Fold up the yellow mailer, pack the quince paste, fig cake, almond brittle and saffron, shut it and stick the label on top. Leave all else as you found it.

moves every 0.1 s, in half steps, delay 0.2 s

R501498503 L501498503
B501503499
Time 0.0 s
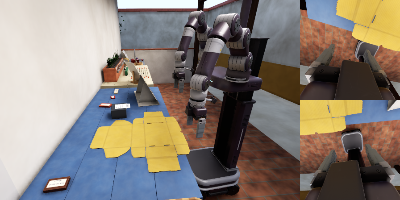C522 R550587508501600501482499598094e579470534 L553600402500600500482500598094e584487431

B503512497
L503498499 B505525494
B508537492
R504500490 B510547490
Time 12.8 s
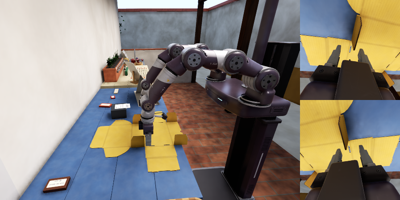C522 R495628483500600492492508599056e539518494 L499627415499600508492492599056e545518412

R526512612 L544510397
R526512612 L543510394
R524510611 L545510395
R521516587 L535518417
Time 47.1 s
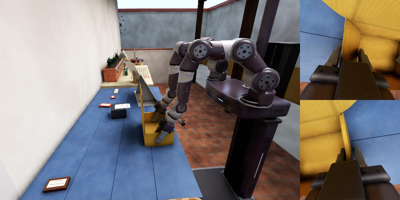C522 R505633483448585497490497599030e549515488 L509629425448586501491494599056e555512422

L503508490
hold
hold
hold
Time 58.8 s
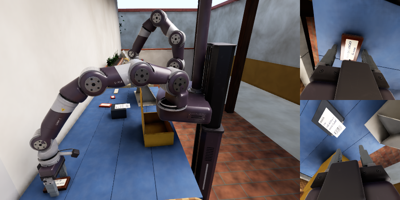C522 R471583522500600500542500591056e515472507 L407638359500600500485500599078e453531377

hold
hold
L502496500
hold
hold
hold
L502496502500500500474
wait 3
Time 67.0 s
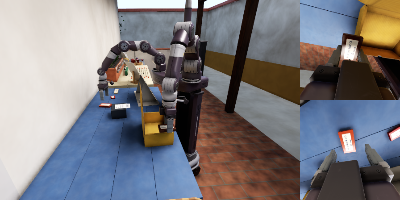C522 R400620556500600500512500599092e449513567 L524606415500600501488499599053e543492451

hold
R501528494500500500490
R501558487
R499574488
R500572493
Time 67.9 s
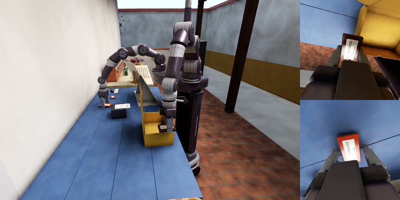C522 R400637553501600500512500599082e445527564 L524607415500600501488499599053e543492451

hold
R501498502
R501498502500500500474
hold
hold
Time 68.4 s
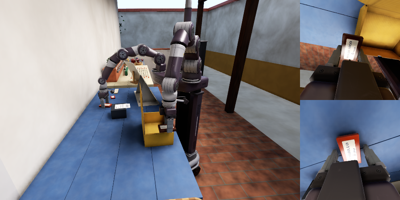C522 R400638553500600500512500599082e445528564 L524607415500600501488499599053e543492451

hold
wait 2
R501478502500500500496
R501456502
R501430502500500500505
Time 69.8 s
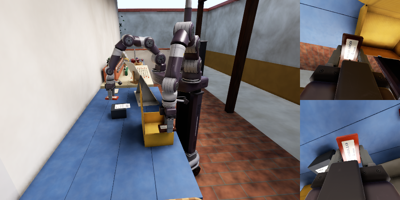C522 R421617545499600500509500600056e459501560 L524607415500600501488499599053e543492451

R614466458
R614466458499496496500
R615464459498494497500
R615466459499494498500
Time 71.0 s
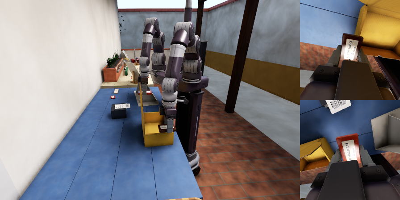C522 R492595517499600501498499600056e505477550 L524607415500600501488499599053e543492451

R556524404501494497500
R528538390499496498500
R505546386496496498500
R494548386496494498500
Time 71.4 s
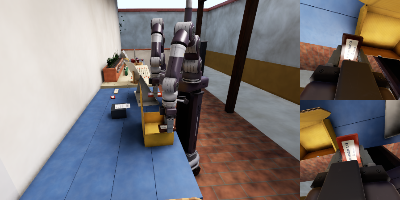C522 R509596501499600501494499600056e514481540 L524606415500600500488500599053e543492451

R491546386497494499500
R493546385497494502500
R494546394
R496530433496498501500
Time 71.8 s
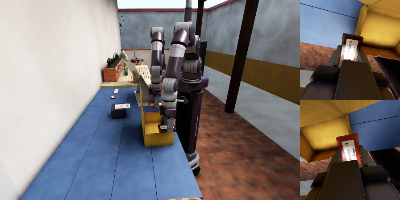C522 R509606477500600502490498599056e513496523 L524607415500600500488500599053e543492451

R498510475
R499498498497498499500
hold
hold
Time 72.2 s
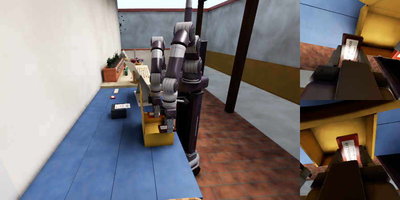C522 R508613462500600500488500599056e513508514 L524607415500600501488499599053e543492451

hold
R496540505
R494584509
R496606508
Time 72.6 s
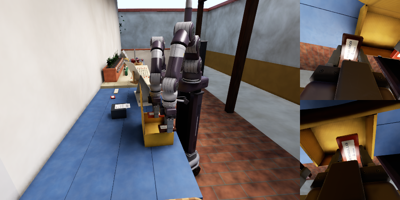C522 R508613462500600500487500599056e513508514 L524607415500600501488499599053e543492451

R498600504
R498572504
R499538503
R499512503
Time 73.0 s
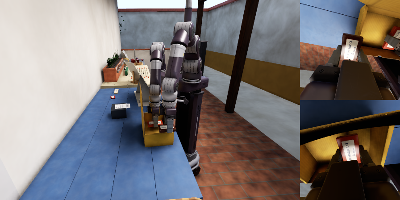C522 R507633463500600501487499599056e512522509 L524607415500600501488499599053e543492451

R501502504
hold
hold
R501500504500500500516
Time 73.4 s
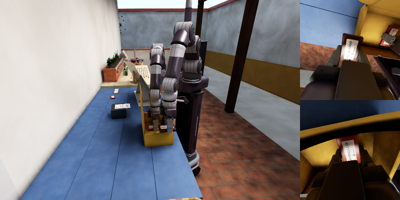C522 R507638463500600500487500599056e511526509 L524607415500600501488499599053e543492451

hold
R501500502
hold
hold
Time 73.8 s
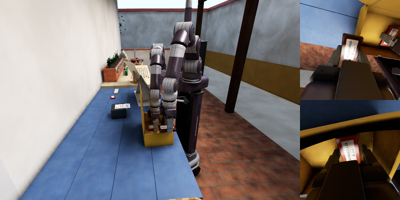C522 R507638464500600500487500599072e511526509 L524607415500600501488499599053e543492451

hold
R499450503
R501400504
R501376502
R501382512 L498498508
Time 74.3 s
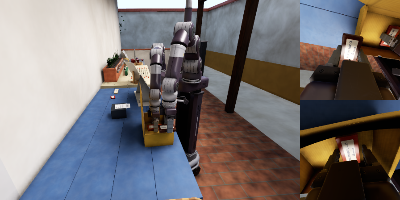C522 R507635464500600500487500599072e511524509 L524607415500600501488499599053e543492451

R506410552 L483504536
R509444595 L467510563
R510460619 L459510578
R509464617 L458512581498498501500
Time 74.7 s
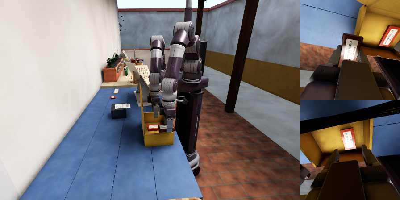C522 R507612467500600499487501599072e512504517 L523607418500600501488499599053e541492452

R507476575 L458514581
R503490529 L462514573
R501498504 L477508544
hold
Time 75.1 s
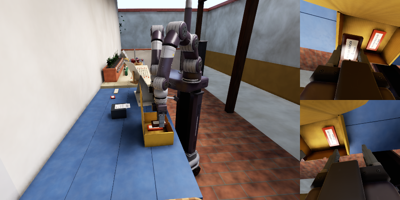C522 R509605488500600499487501599072e513490529 L513610434500600499487501599053e534491460

hold
hold
hold
hold
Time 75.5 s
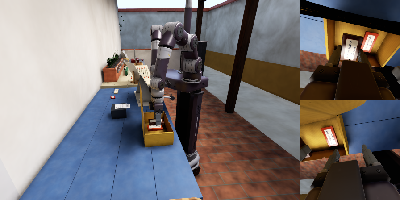C522 R509605488500600500487500599072e513490529 L510612440500600500487500599053e531491462

L499498503
hold
L499498503
hold
L499498503
hold
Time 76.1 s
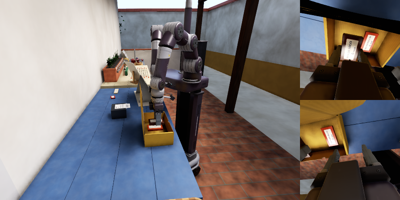C522 R509605488500600500487500599072e513490529 L510612440500600500487500599053e531491462

hold
L503540501
L505584497
L505604497500500500500
L503598498
L502570503
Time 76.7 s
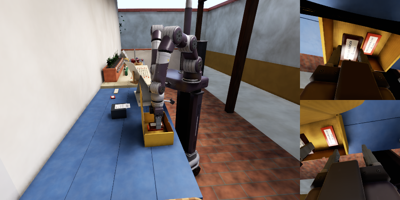C522 R509605489500600500487500599072e513490529 L511621439500600500487500599053e528498459

L502538503
L501512504
L502502503
hold
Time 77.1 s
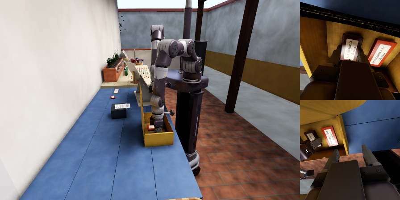C522 R509605488500600500487500599072e513490529 L511636439500600500487500599053e524512454

hold
L501500502500500500516
hold
hold
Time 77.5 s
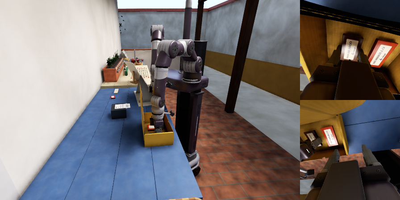C522 R509605488500600500487500599072e513490529 L511637439500600500487500599053e524512454

hold
hold
hold
R482482548500488500500 L499454503
R461466593500476500500 L501408502
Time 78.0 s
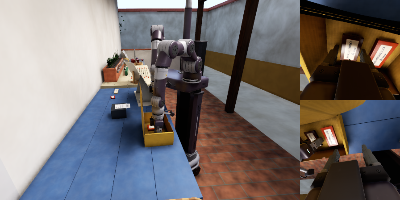C522 R509605488500600500487500599072e513490529 L511637439500600500487500599069e524512454

R451458614498472501500 L499386503
R449462614501472502500 L504390499
R436468606501472502500 L519412471
R422474596503472501500 L535438438
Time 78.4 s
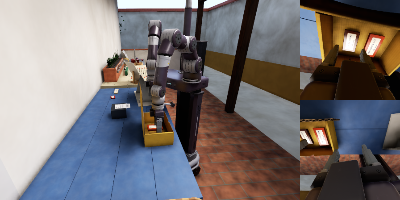C522 R501598506500600499472501596072e510482540 L511619439499600500487500599069e528499458

R411480586504472502500 L546460418
R404484579502472503500 L551472408
R401490583502472503500 L553478407
R405496588502472503500 L551480415
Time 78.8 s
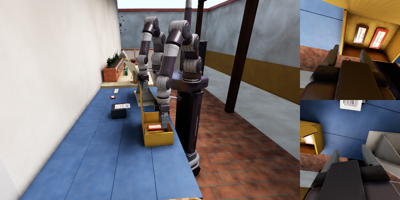C522 R485593525501600499453501588072e503475555 L519607426499600501487499599069e538490457

R415506596502470503500 L534486446
R425516603504470502500 L515494480
R431522609504472502500 L503496498
R432524611502472503500
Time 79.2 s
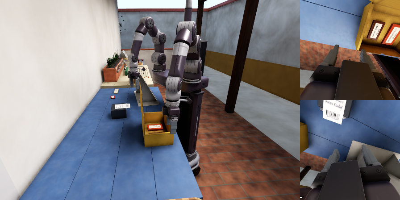C522 R466593543501600499435502576072e494474564 L527604411500600501487499599069e545492450

R435526611502472503500
R435526611505472504500
R435526611505472504500
R436524610504472502500
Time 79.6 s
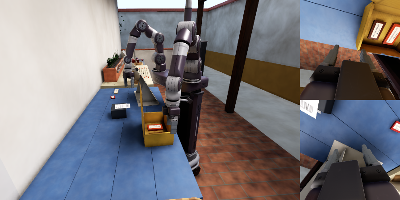C522 R452599566501600498421502561072e484478573 L527604411500600500487500599069e545492450

R436524610503472501500
R436526610504472502500
R436526613504472502500
R436526613504472502500
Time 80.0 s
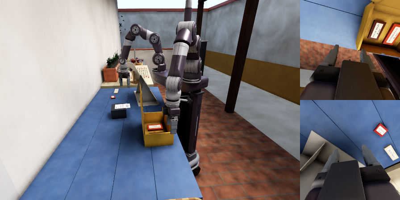C522 R439604588501600499410501544072e473484585 L527604411500600500487500599069e545492450

R436524610501472502500
R436524610501472502500
R436526610504472502500
R438526609504472502500
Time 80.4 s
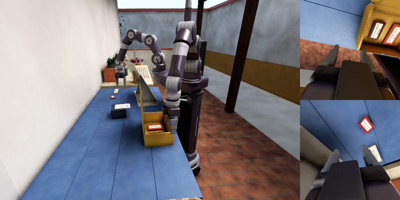C522 R426610611501600498403501524072e464493598 L527604411500600500487500599069e545492450

R438526609504472502500
R436524610502472503500
R436524610501474502500
R443524601503476501500
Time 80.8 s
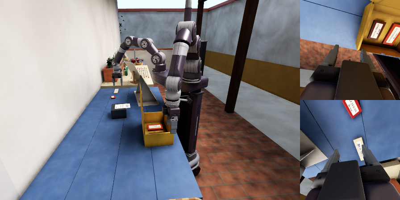C522 R412616634501600499400501504072e457506611 L527604411500600500487500599069e545492450

R464516565504484502500
R487504523502492503500
hold
hold
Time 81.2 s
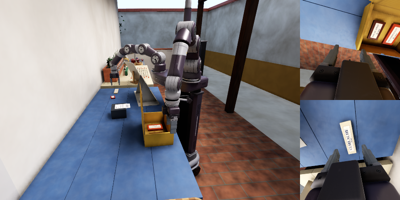C522 R403620651501600499401501490072e452523621 L527604412500600500487500599069e545492450

hold
R501500502
hold
hold
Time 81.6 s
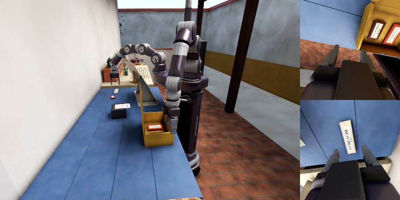C522 R403620650500600500401500489072e452523621 L527604411500600500487500599069e545492450

L503500498
L505500497
hold
hold
hold
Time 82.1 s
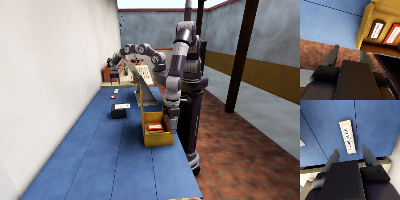C522 R403620650500600500401500489072e452523621 L527604411500600500487500599069e545492450

R504528492500500500492
R506558484500498500500
R506574484
R502570492
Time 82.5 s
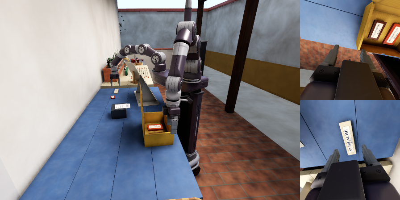C522 R403624649500600500401500489072e452524621 L527604411500600500487500599069e546492450

R502552496501498502500
R502528499
R503510501
hold
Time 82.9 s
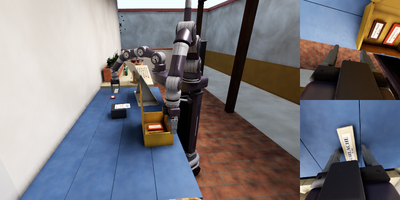C522 R403637648500600500401500487064e450535621 L527604411500600500487500599069e546492450

hold
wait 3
R502496499500500500473
hold
hold
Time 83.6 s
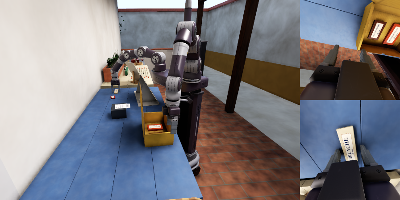C522 R403638648500600500401500487064e450536621 L527604411500600500487500599069e546492450

hold
hold
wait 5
R503478498500500500496
R503454498
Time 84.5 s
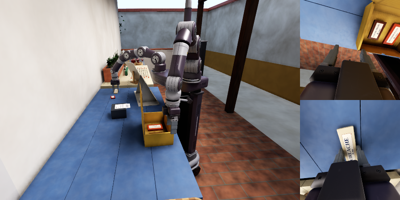C522 R403638648500600500401500487040e450536621 L527604411500600500487500599069e546492450

R503428501
R507416493500500500505
R530422458
R554438423
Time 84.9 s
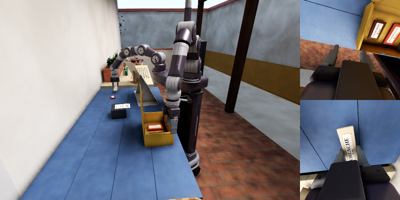C522 R403628648499600501401499487040e451529620 L527604411500600500487500599069e546492450

R566448405
R567450402
R567450402
R567452402496500498500
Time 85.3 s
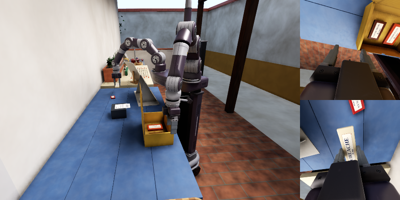C522 R413615632499600501401499487040e456508612 L527604411500600500487500599069e546492450

R567452402
R567450402
R567450402
R567452402
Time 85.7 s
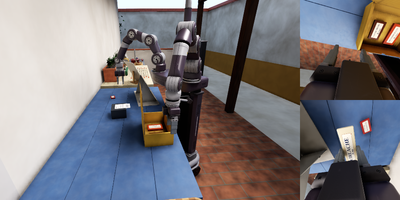C522 R427605611499600501401499488040e465492600 L527604411500600500487500599069e546492450

R565452403
R564450402
R562450403
R562448403
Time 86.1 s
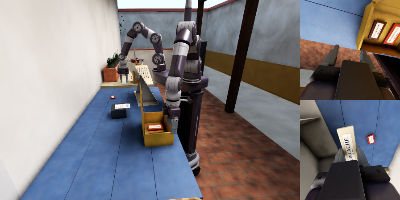C522 R440595591499600501401499488040e477480588 L527604411500600500487500599069e546492450

R561448401
R559448401e562466470 Le501500502
R559446401496500498500
R556446400
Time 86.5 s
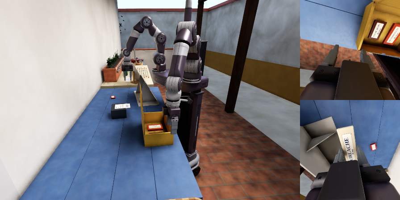C522 R452584570499600501401499487040e493471579 L527604411500600500487500599069e546492450

R557448402
R559448401
R562450403
R565456403
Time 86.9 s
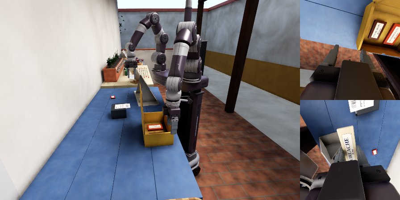C522 R463573549499600501401499488040e505466575 L527604411500600500487500599069e546492450

R574474405
R583496408
R589518414
R591534417
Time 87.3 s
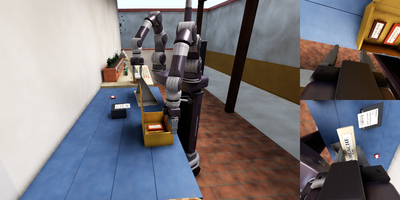C522 R478566528498600501401499488040e510465573 L527604411500600500487500599069e546492450

R592544419497500495500
R591546420
R588546419
R580548415
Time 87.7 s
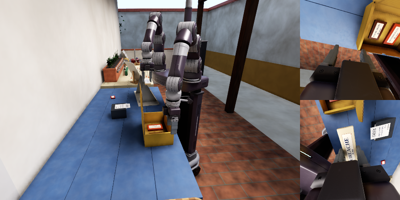C522 R496573511499600501401499488040e511468562 L527604411500600500487500599069e546492450

R558556411
R536564406
R514570402
R501574401
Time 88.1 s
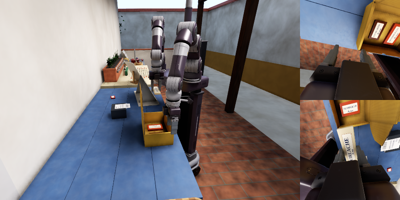C522 R510585492500600502401500488040e514476543 L528604411500600500487500599069e546492450

R494576401
R492576402
R492574402
R492570409
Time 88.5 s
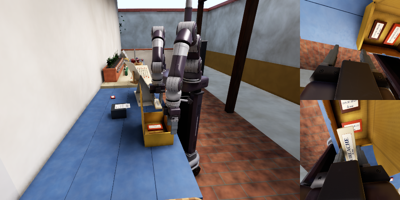C522 R510601471500600502401501488040e514492524 L527604411500600500487500599069e546492450

R495544443
R498516479
hold
R501498504498500501500
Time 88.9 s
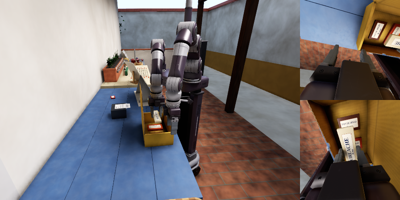C522 R509613456500600501401500488040e513511511 L527605410500600500487500599069e546492450

hold
hold
hold
hold
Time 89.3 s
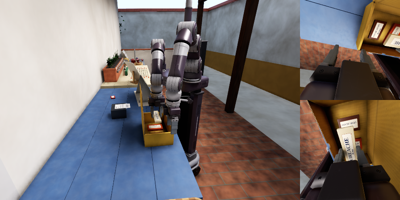C522 R509613456500600500401500488040e513511511 L527604411500600500487500599069e546492450

hold
R498498504
hold
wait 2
R500534500
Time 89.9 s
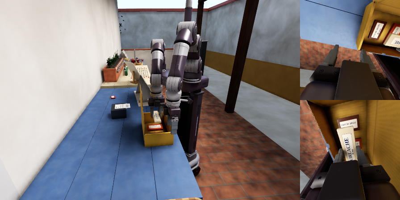C522 R509613456500600500401500488040e513512511 L527604411500600500487500599069e546492450

R499572498
R499590498
R499584498
R501562502
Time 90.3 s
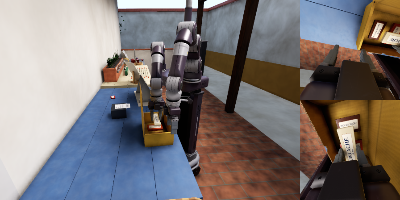C522 R508620456500600501401500488040e513518509 L528604411500600500487500599069e546492450

R502534503
R501512504
hold
R499502503
